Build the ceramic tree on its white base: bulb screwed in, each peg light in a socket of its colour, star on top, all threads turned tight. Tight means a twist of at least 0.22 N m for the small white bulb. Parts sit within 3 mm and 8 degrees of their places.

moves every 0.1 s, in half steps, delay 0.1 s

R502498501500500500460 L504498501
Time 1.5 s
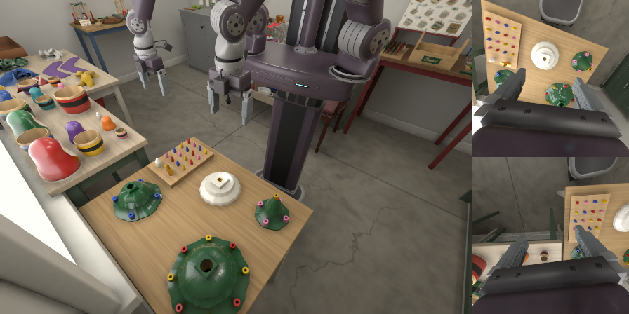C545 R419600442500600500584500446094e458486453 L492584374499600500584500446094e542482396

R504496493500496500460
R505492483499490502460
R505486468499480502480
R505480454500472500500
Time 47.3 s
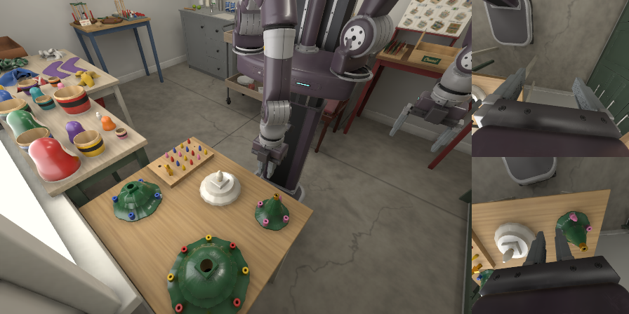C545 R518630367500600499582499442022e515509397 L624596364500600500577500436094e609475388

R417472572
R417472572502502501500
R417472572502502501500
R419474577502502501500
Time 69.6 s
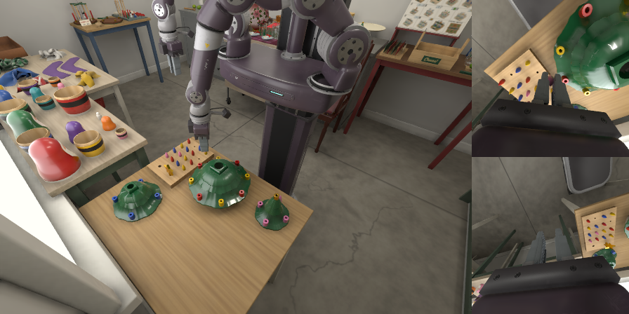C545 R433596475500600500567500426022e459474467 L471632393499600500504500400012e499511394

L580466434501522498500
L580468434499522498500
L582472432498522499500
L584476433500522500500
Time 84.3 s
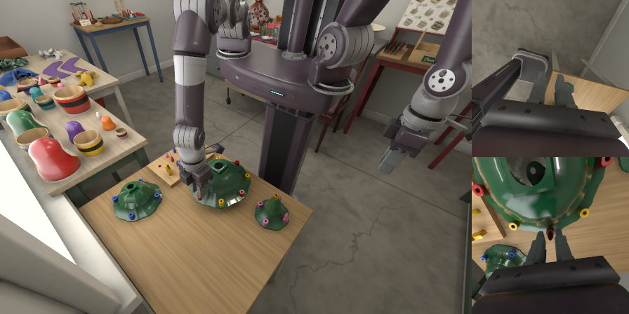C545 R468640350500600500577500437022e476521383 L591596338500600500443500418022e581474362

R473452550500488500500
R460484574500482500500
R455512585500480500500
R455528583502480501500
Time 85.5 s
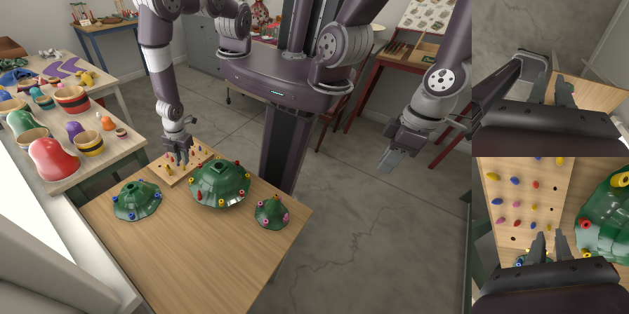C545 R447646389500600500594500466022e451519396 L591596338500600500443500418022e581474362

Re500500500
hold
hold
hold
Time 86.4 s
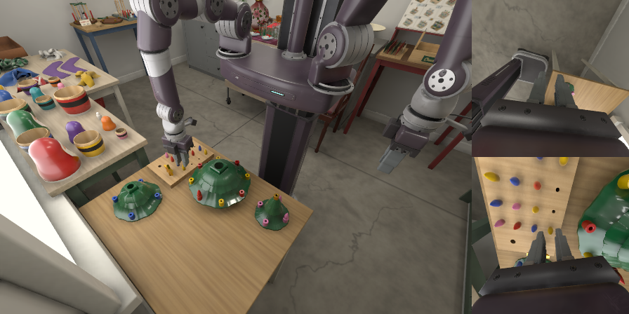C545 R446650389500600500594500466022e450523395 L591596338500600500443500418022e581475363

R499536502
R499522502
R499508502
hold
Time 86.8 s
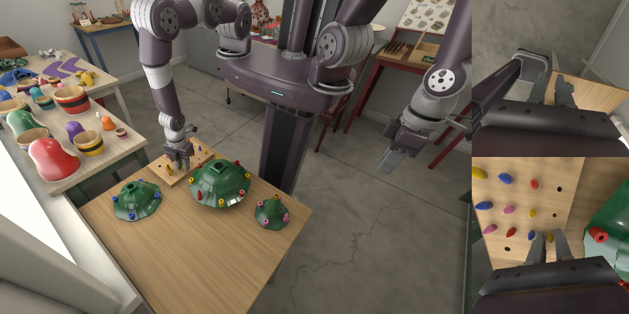C545 R446656389500600500594500466022e450529394 L591596338500600500443500418022e581475363

hold
R501498502500500500487
hold
hold
hold
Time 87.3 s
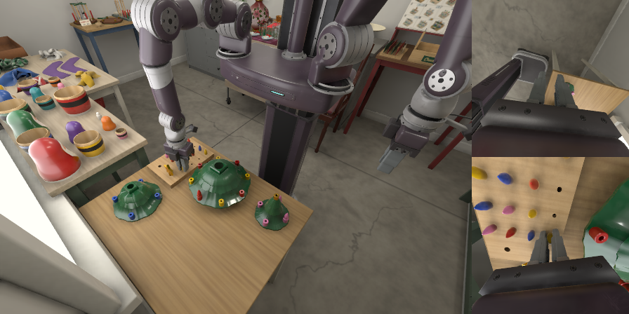C545 R446656389500600500594500466012e450529394 L591596338500600500443500418022e581475363

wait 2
R499480502
R502458499
R512438487500496500500
R527426472500490500500
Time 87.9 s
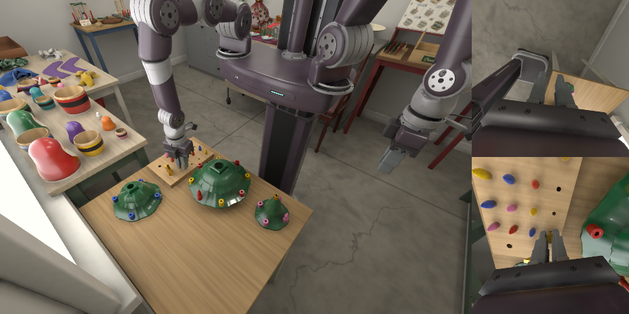C545 R447650389500600500594500466012e452521395 L591596338500600500443500418022e581475363

R542428456500486500500
R554438445500484500500
R560448436500480500500
R564458431500478500500
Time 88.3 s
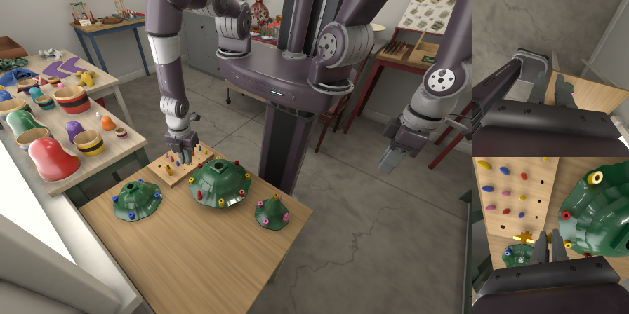C545 R456636378499600500597500476012e465509392 L591596338500600500443500418022e581475363

R567468428501478498500
R569480426501478498500
R570492425499478498500
R569504426499478498500
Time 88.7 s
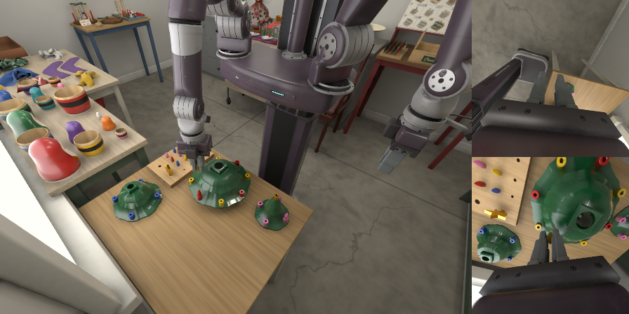C545 R470630362499600500600501493012e478508388 L591596338500600500443500418022e581475363

R567514428498478499500
R563524435498480499500
R545528453498484499500
R527528472498490499500
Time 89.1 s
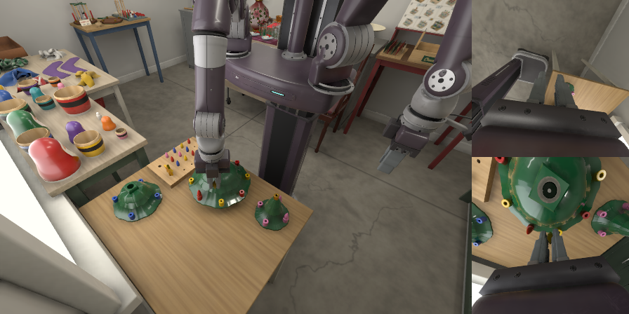C545 R482633349500600500600500506012e486515384 L591596338500600500443500418022e581475363

R512518489
hold
R499500502
hold
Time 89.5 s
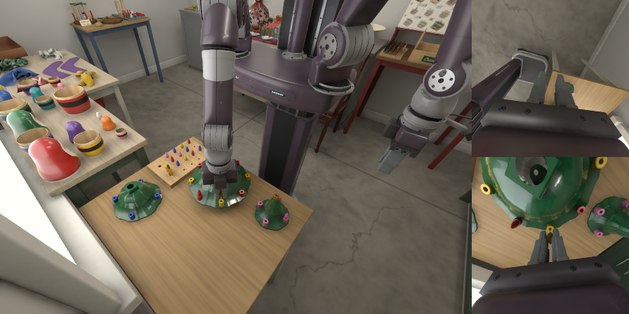C545 R486637345500600500599500510012e489520382 L591596338500600500443500418022e581475363

hold
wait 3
R501500504
R501506504
R501510502
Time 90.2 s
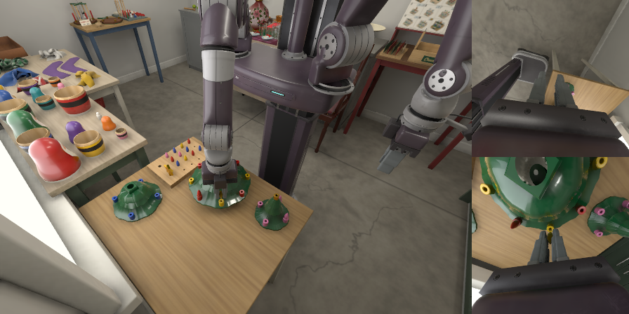C545 R486637345500600500599500510012e489520381 L591596338500600500443500418022e581475363

R499510502
R499510502
R499510502
R499508504
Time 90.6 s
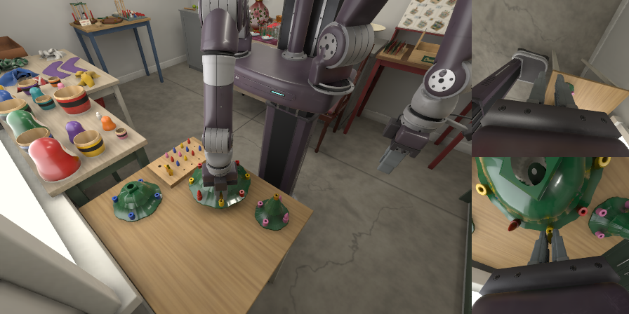C545 R486640345500600500599500510012e489523381 L591596338500600500443500418022e581475363

R499508504
R499510502
R501510502
R501510502
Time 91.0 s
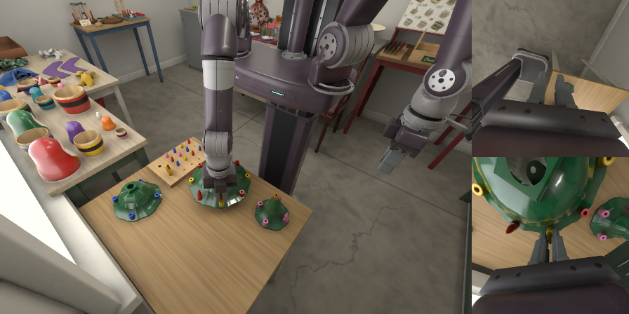C545 R486642345500600500599500510012e489525380 L591596338500600500443500418022e581475363

R499506502500500500510
R499502502
hold
hold
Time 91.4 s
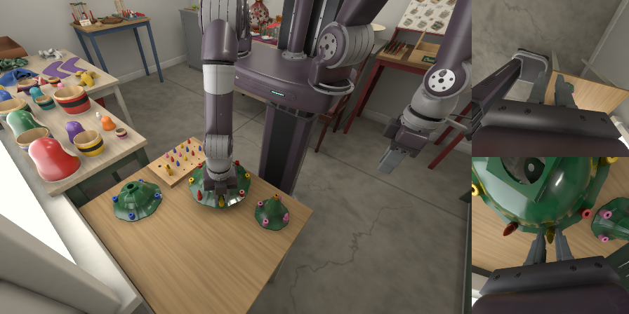C545 R486644345500600500599500510022e489526380 L591596338500600500443500418022e581475363

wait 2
R499478504
R498456506
R490436520500496500500
R480428540500492500500
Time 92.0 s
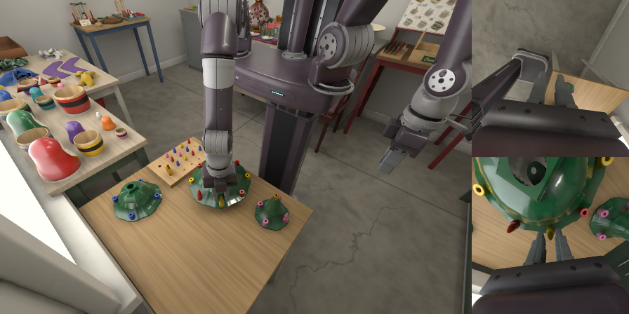C545 R486638346500600500599500511022e488518382 L591596338500600500443500418022e581475363

R468442566500488500500
R458464586502486499500
R452482594502484499500
R449494596502482501500
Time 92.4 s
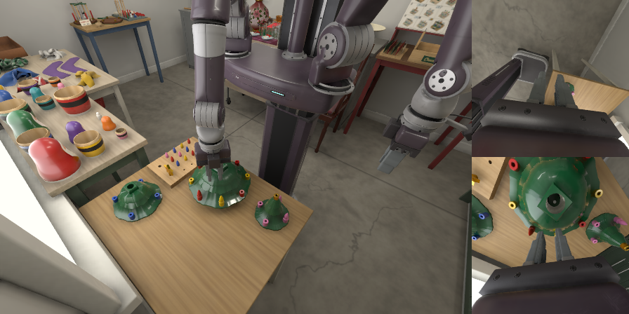C545 R478627360500600500598500520022e481505389 L591596338500600500443500418022e581475363

R451504598502482501500
R451514598502482501500
R451524596499482502500e441506510 Le499500502
R454532595499484502500e435520510
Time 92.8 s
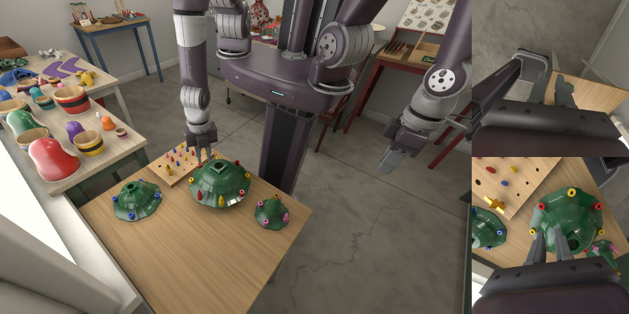C545 R468629380500600500595500533022e470503394 L591596338500600500443500418022e581475363

R454538593500484500500e462516508 Le502498494
R455544591502484501500
R454548587500484500500
R460550580500486500500
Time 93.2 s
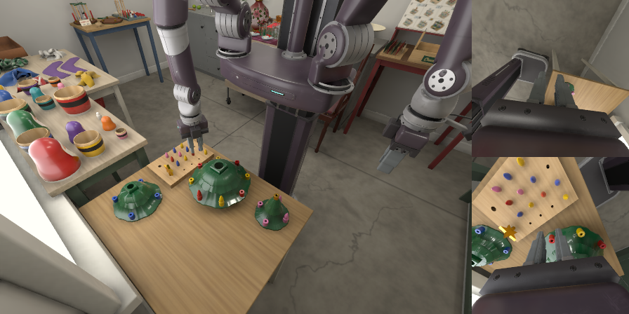C545 R458637399500600500590500544022e455511399 L591596338500600500443500417022e581474362

R470546560502490501500e434552512 Le499500502
R481536538501494502500
R492520521499496502500
R498506508
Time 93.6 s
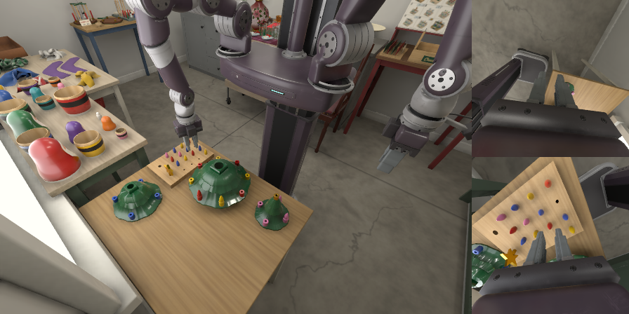C545 R452646410501600500587499549022e444520401 L591596338500600500443500417022e581475362

R501500502
hold
hold
hold
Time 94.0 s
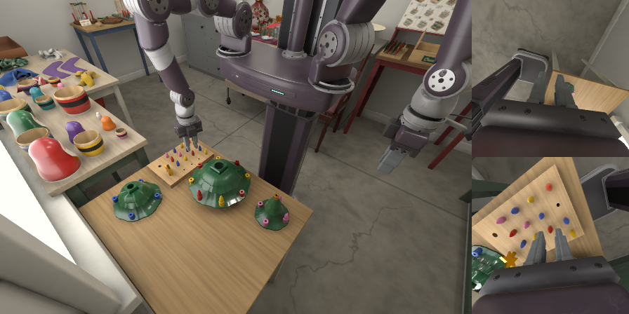C545 R452646410500600500587500550022e444520401 L591596338500600500443500418022e581475362

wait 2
R499516502 Le494506513
R499534502
R501540502
R499534502
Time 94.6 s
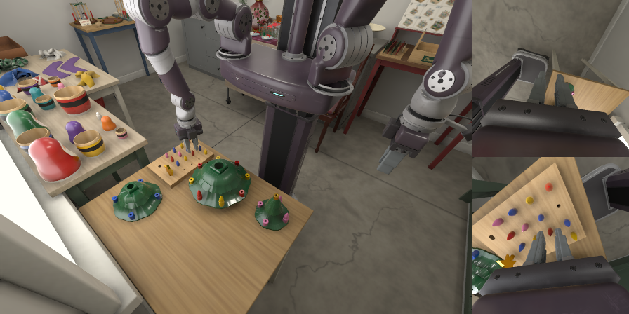C545 R453650410500600500587500550022e444524401 L591596338500600500443500418022e580475364

R501524502
hold
R500500500
R499500502500500500487
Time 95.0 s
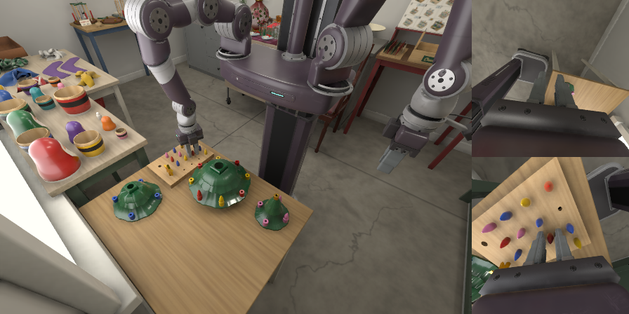C545 R452656410500600500587500550022e443530400 L591596338500600500443500418022e581475364

hold
hold
hold
hold
hold
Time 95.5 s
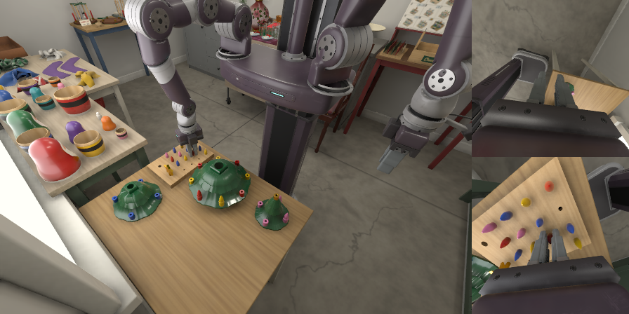C545 R452656410500600500587500550012e443530400 L591596338500600500443500418022e581475364

R501480502
R502458499
R512436487500498500500
R527424472500494500500
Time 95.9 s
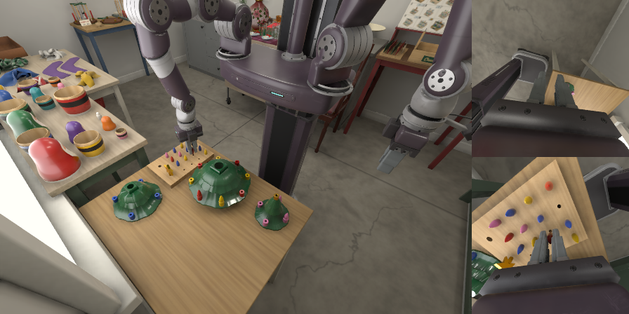C545 R453648409500600500586500550012e446521400 L591596338500600500443500418022e581475364

R541426458500490500500
R551434446500490500500
R558440438500488500500
R561448434501488498500
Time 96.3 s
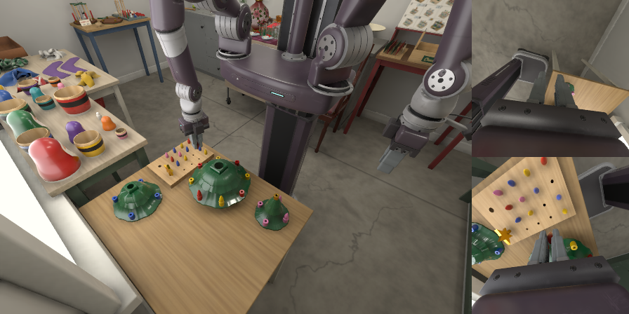C545 R464633398499600500582501557012e463506396 L591596338500600500443500418022e581475364

R563454433501488498500
R564460431499486498500
R564470429498486499500
R565478425500486500500
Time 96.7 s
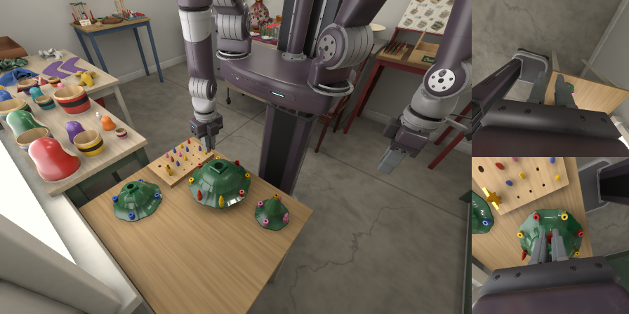C545 R477625383500600500577500564012e480499394 L591596338500600500443500418022e580475364

R569488422500484500500
R570498423499484498500
R570508425499486498500
R567518428498486499500
